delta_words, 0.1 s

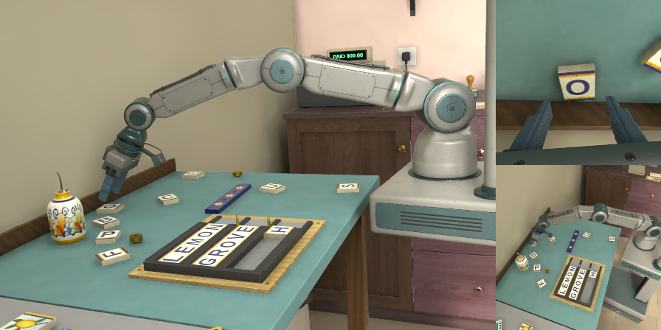R -378 348 1333, -49 87 11, -22 0 -98, 60. Base. Camera 398, -2 22 97, 100 8 0

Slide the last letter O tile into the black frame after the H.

R down 5 B500500500
